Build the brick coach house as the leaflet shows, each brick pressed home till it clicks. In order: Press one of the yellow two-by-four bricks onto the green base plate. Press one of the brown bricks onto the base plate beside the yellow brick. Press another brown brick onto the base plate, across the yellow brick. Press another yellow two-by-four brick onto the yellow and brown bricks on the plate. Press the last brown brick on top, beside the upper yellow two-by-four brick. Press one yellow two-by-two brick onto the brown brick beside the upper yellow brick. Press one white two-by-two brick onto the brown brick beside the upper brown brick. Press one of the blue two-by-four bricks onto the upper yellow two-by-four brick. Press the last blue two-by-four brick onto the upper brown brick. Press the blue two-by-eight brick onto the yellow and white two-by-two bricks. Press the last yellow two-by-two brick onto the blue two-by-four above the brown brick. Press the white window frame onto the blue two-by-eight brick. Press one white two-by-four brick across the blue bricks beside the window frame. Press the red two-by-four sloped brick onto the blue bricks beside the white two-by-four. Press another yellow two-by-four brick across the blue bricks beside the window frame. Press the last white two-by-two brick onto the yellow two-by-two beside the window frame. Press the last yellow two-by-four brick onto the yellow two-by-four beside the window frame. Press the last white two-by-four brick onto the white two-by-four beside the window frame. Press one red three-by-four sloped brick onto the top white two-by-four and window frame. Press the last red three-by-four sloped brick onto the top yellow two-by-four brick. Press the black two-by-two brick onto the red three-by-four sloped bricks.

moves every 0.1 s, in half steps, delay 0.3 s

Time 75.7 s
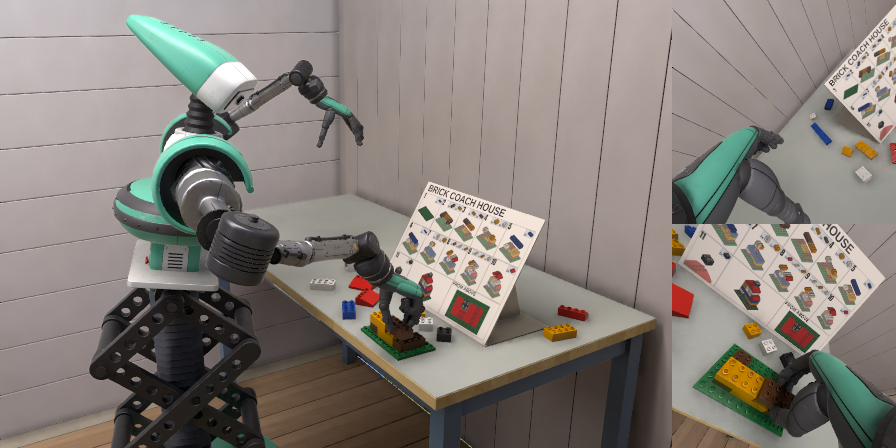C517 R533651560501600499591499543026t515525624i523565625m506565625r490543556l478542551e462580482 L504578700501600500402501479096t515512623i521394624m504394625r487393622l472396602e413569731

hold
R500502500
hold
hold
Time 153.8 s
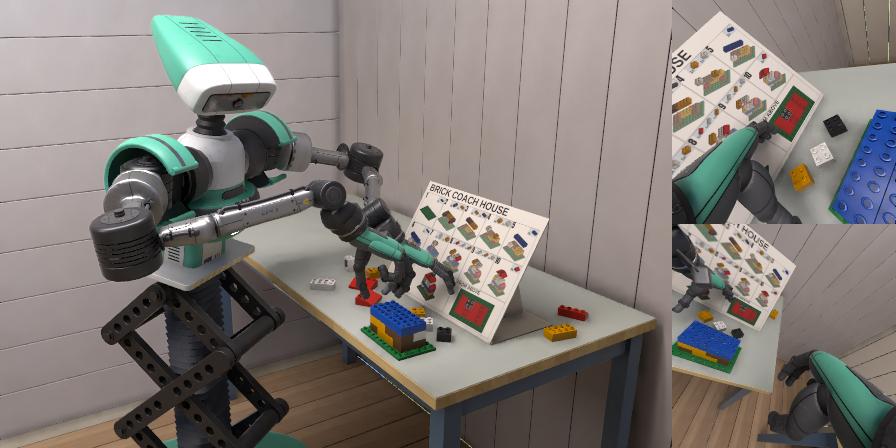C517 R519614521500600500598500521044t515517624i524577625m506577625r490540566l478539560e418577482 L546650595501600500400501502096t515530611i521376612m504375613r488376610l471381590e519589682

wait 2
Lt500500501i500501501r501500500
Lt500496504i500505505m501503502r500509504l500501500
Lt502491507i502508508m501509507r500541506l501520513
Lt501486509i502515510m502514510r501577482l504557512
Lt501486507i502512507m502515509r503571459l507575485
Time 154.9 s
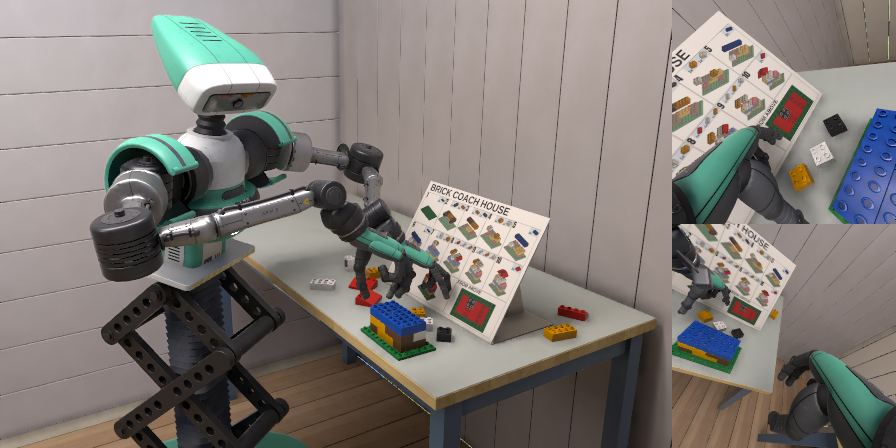C517 R519614521500600500598500521044t515517624i524577625m506577625r490540566l478539560e418577482 L547651595501600500400501502096t516517621i523389622m506388623r489449596l475437602e519589682

Lt500490502i500506502m500506500r500500498l500500496
Lt500488502i500511502m500512500
Lt500489501i500511501m500512500
Lt500489500i500510500m500512500
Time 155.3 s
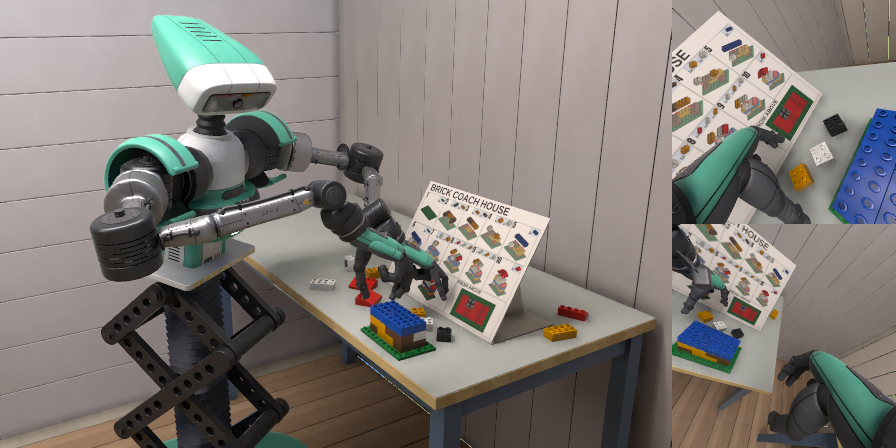C517 R519614521500600500598500521044t515517624i524577625m506577625r490540566l478539560e418577482 L547651595501600500400501502096t515513623i524394624m506393625r490460567l478461562e519589682

Lt500491499i500509499m500512500
Lt500490500i500510500m500512500
Lt500488500i500511500m500512500
Lt500495500i500510500m500505500
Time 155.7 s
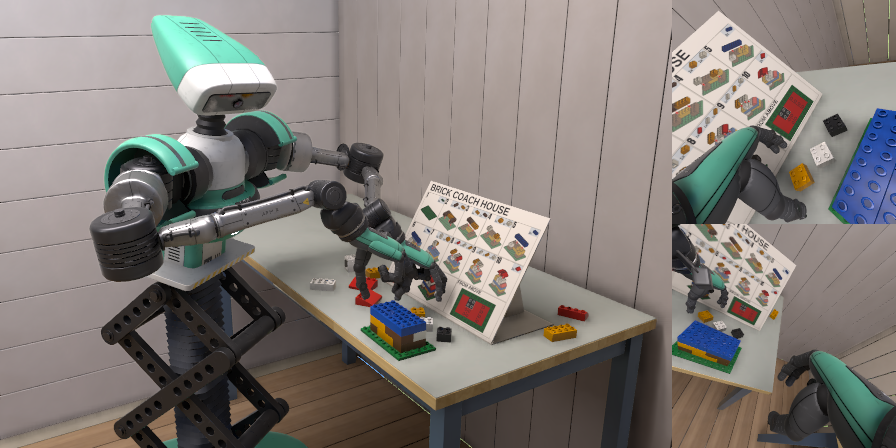C517 R519615521500600500598500521044t515517624i524577625m506577625r490540566l478539560e418577482 L547651595501600500400501502077t515499625i524407626m506407625r490460566l478461560e519589682

Lt500497500i500504500m500505500
Lt500498500i500504500
Lt500501500i500501500m500501500
Lt500494499i500505499m500503499
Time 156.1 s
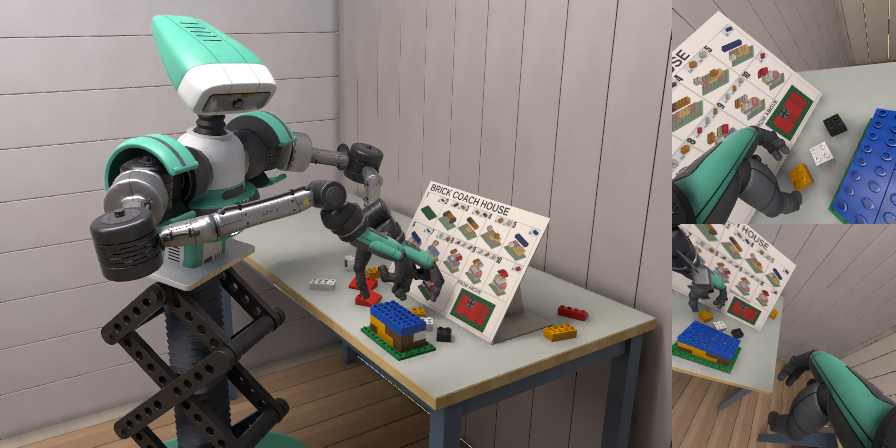C517 R519615521500600500598500521044t515517624i524577625m506577625r490540566l478539560e418577482 L547651595501600500400501502051t515486625i524421626m506421625r490460566l478461560e519589682

Lt500498500i500501500m500501500
Lt500495500i500503500m500503500
Lt500500501i500499500m500499500
Li500499500
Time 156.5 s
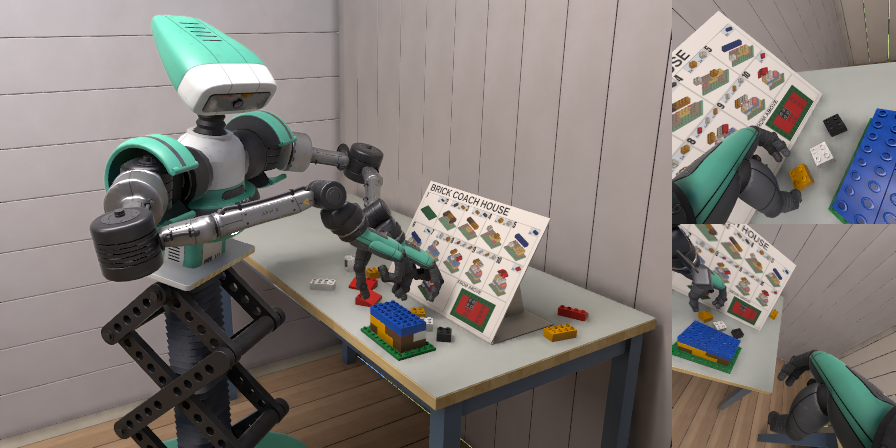C517 R519615521500600500598500521044t515517624i524577625m506577625r490540566l478539560e418577482 L547651595501600500400501502045t515484624i524424625m506424625r490460566l478461560e519589682

Lt500501500
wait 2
L500516500
L500534500e502508494
L500544500e500510494
L502538499
L500526500
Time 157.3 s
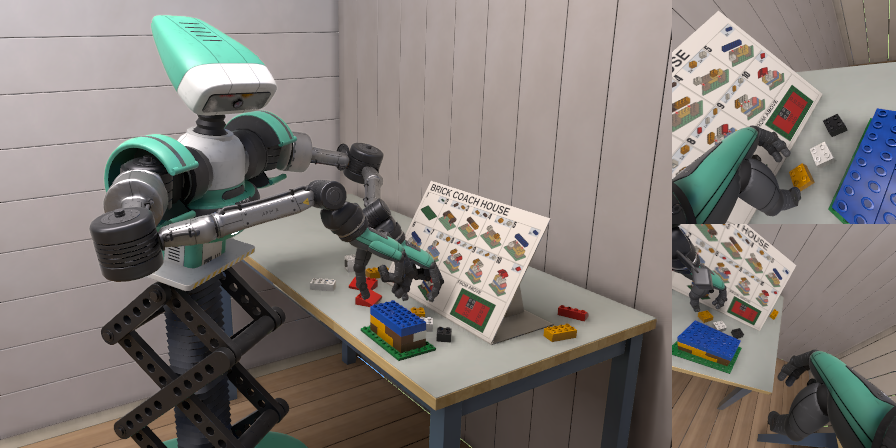C517 R519614521500600500598500521044t515517624i524577625m506577625r490540566l478539560e418577482 L547651595501600500400501502045t515483625i524423625m506423625r490460566l478461559e519589682

L498518501
hold
hold
hold
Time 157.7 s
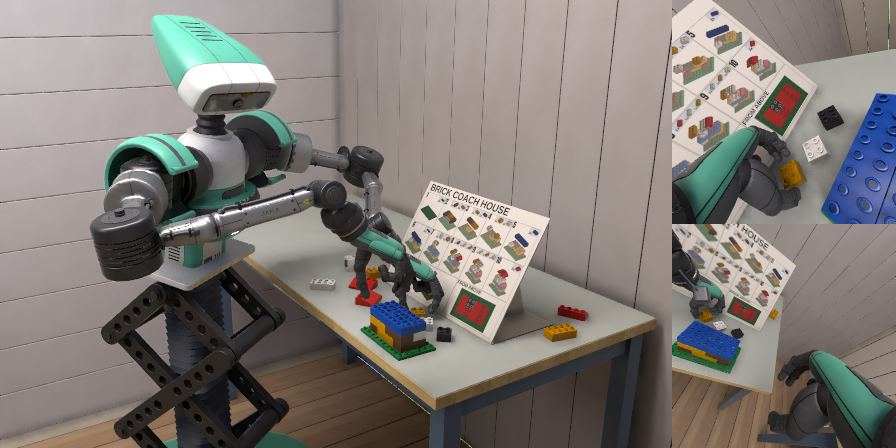C517 R519615521500600500598500521044t515517624i524577625m506577625r490540566l478539560e418577482 L547659595501600500400501502045t515483625i524423625m506423625r490460566l478461559e518592680

Lt500496500i500503500m500502500
Lt500491500i500509500m500508500
Lt500487500i500512500m500511500
Lt500489500i500512500m500511500
Lt500501500i500501500m500505500
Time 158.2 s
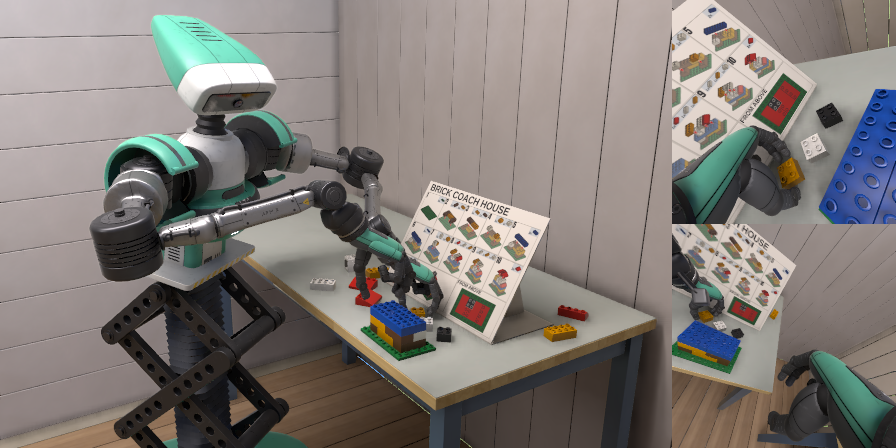C517 R519615521500600500598500521044t515517624i524577625m506577625r490540566l478539560e418577482 L547660595501600500400501502042t515481625i524425625m506424625r490460566l478461559e518592680

Lt501485495i499508497m500505497r500499499l501500499
Lt503469488i498514495m500511494r500500497l501499497
Lt504460483i497518494m499515493
Lt505460482i497520493m499518493r500500497
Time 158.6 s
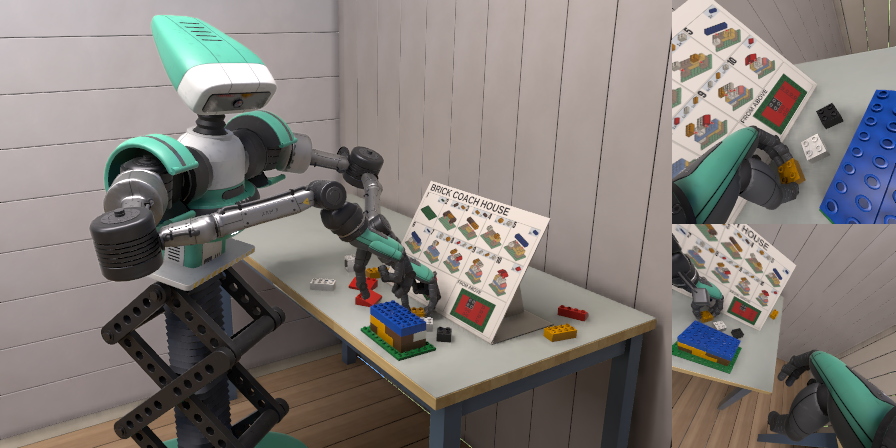C517 R519615521500600500598500521044t515517624i524577625m506577625r490540566l478539560e418577482 L547660595501600500400501502029t515476625i524433626m506433626r490460566l478461559e518592680

Li497522492m499519492r500500497l501500498
Ll501500498
Lr500500497l500500498
Lt505462483i496521493l500500498
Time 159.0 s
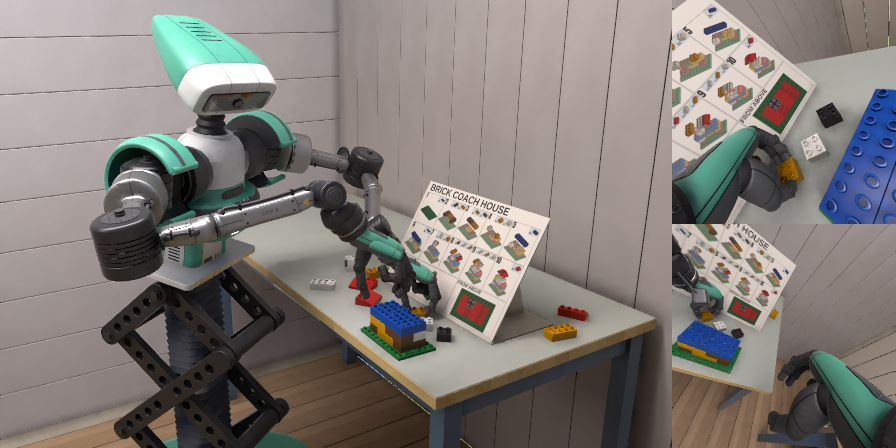C517 R519615521500600500598500521044t515517624i524577625m506577625r490540566l478539560e418577482 L547660595501600500400501502025t515473624i524433625m506432625r490460562l479460557e518592680

Lt505463484m499518493r500499497l500500498
L500498500t505464484i497520493m499517493l500499498
L500488500
L500476500t505465485r500499498l500499498
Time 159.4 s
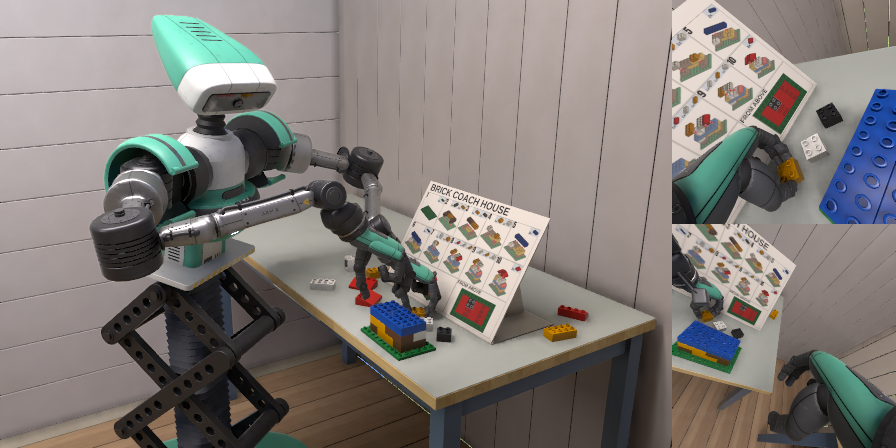C517 R519615521500600500598500521044t515517624i524577625m506577625r490540566l478539560e418577482 L547660595501600500400501502025t515473624i524433625m506432625r490460559l479460554e518592680

L498458499500510500500
L496442499500522500500
L491428493500540500500r500498499l500499500
L488426482500554500500e494456536
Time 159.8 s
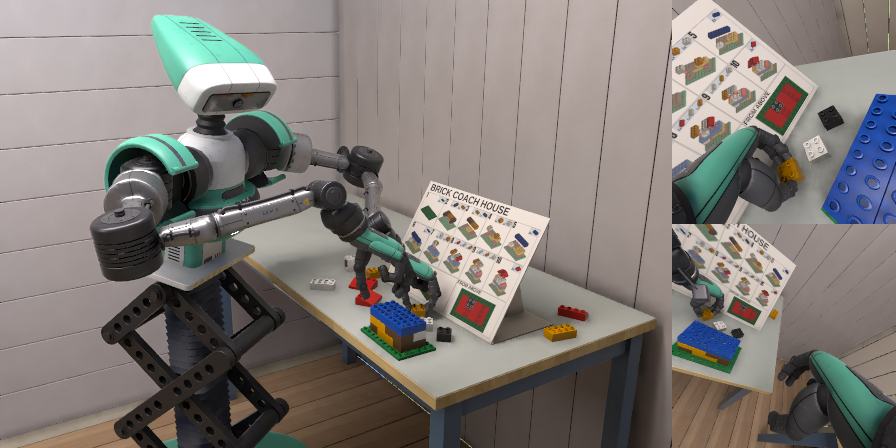C517 R519615521500600500598500521044t515517624i524577625m506577625r490540566l478539560e418577482 L547657595501600500400501503026t515473624i524433625m505432625r490459557l478459552e518591681

L481426455500562500500
L477432427500562500500
L468448408500562500500
L463466404500562500500t504466486m500516494
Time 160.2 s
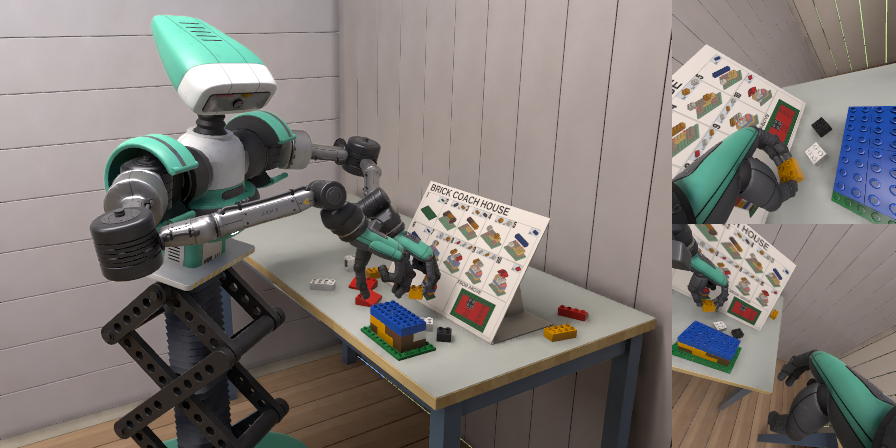C517 R519615521500600500598500521044t515517624i524577625m506577625r490540566l478539560e418577482 L545643593501600500405501531026t515473624i524433625m505432625r490457556l478458551e517585686

L456488413500560500500
L455502425500558500500e514498456
L460514443499550502500
L469518456500540500500
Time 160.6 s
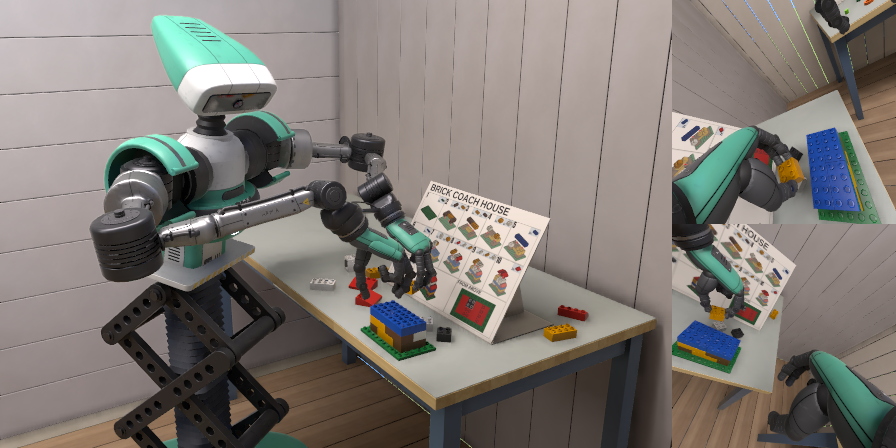C517 R519615521500600500598500521044t515517624i524577625m506577625r490540566l478539560e418577482 L538634575501600500427501568026t515473624i524433625m506432625r490457556l478458551e521581680

L479522473500526500500
L487518486498514499500
L497512495
hold
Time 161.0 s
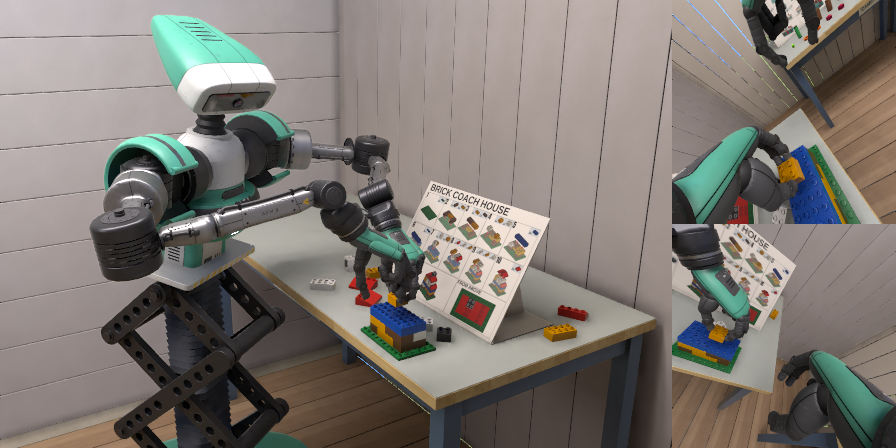C517 R519615521500600500598500521044t515517624i524577625m506577625r490540566l478539560e418577482 L530637564501600500452500588026t515473624i524433625m506432625r490457556l478458551e523582672

L500500500
hold
hold
Lt504467487i497519494
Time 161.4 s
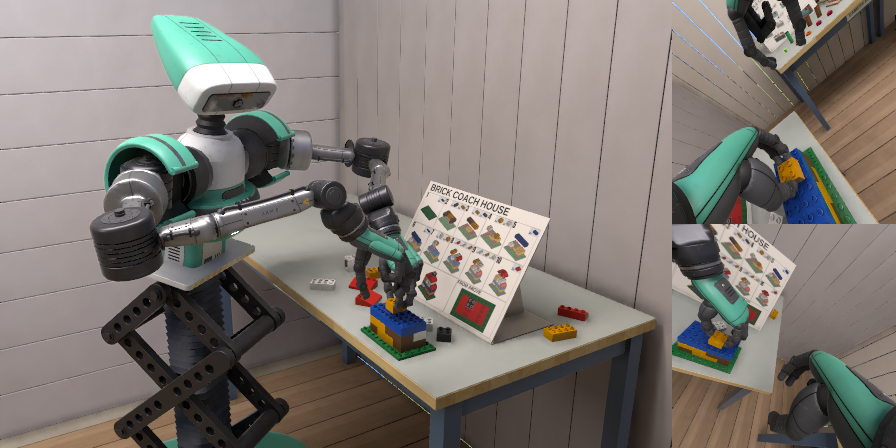C517 R519615521500600500598500521044t515517624i524577625m506577625r490540566l478539560e418577482 L530639563501600500456501590026t515473624i524433625m506432625r490457556l478458551e523583671

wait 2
L501506498499496502500
L501514496499494504500
L501518498497494503500
L500518500
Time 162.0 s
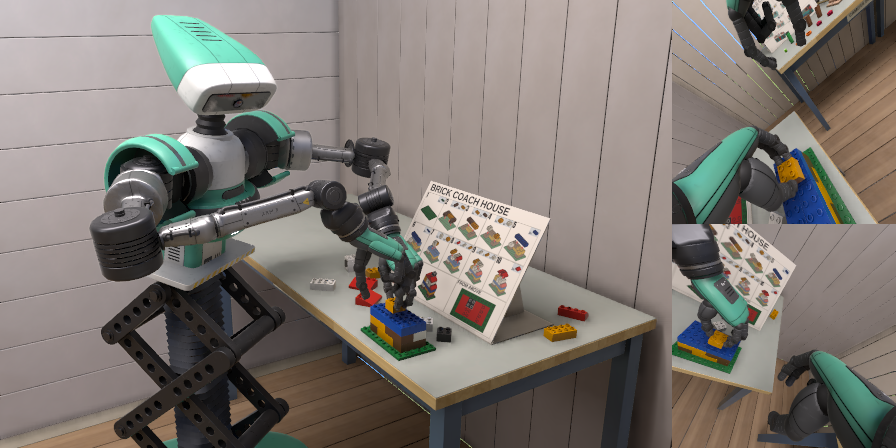C517 R519615521500600500598500521044t515517624i524577625m506577625r490540566l478539560e418577482 L530639563501600499455501589026t515473624i524433626m506432625r490457556l478458551e523583671

L500514500
L500510500
hold
hold
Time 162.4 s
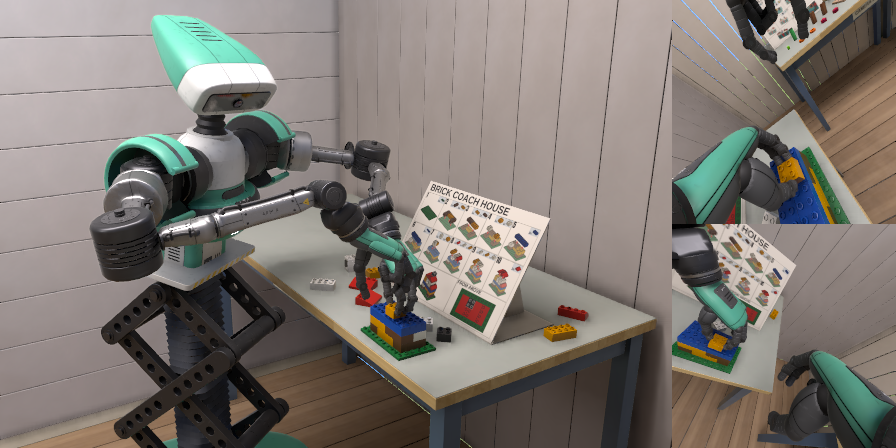C517 R519615521500600500598500521044t515517624i524577625m506577625r490540566l478539560e418577482 L530643563499600498452501588026t515473624i524433626m506432625r490457556l478458551e523585671

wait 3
L500504500
L500508500
L500512500
L500514500
L500518500502500501500
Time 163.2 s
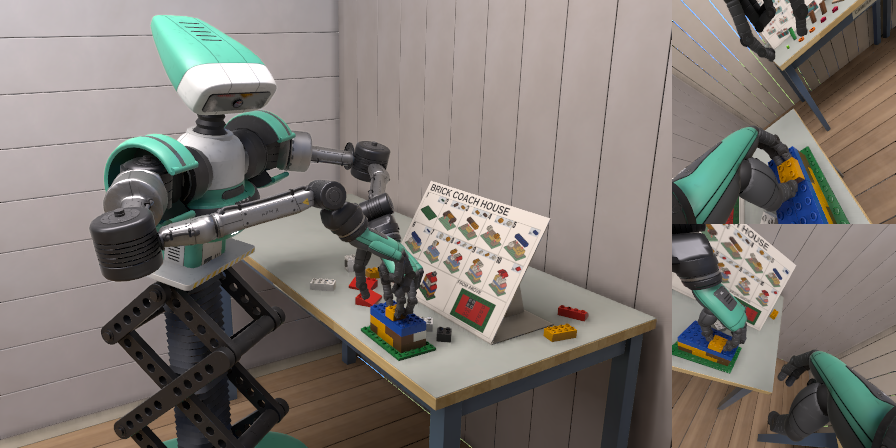C517 R519614521500600500598500521044t515517624i524577625m506577625r490540566l478539560e418577482 L530643563500600498452502588026t515473624i524433626m506432625r490457556l478458551e523586671

L501518502
L501520502
hold
hold
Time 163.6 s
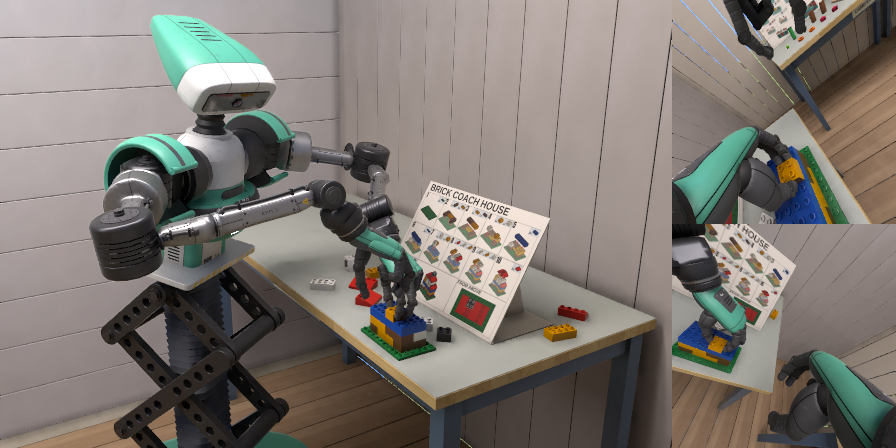C517 R519614521501600500598499521044t515517624i524577625m506577625r490540566l478539560e418577482 L530644563500600498453502588026t515473624i524433625m506433625r490457556l478458551e523586670

hold
Le495526503
L499518502e486554504
Le478574504
L499520502e475576501
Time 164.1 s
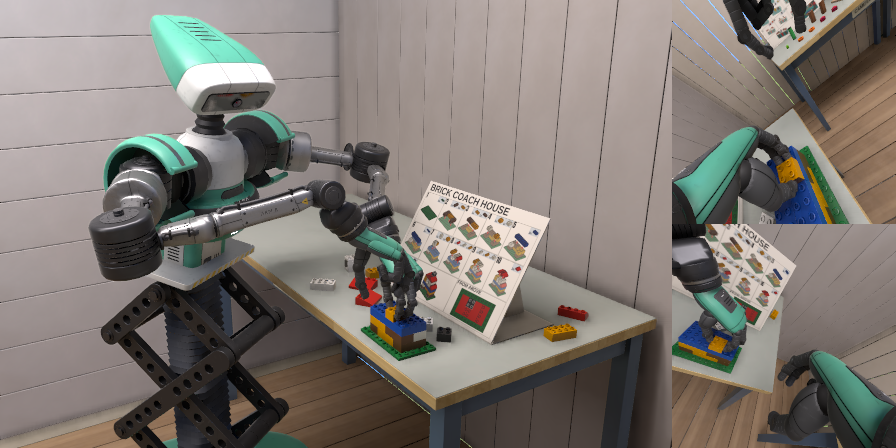C517 R519614521501600500598499521044t515517624i524577625m506577625r490540566l478539560e418577482 L530644563500600498453502588026t515473624i524433625m506433624r490457556l478458551e523586670

Le471576498
Le466576495
Le461576491
Le458576486
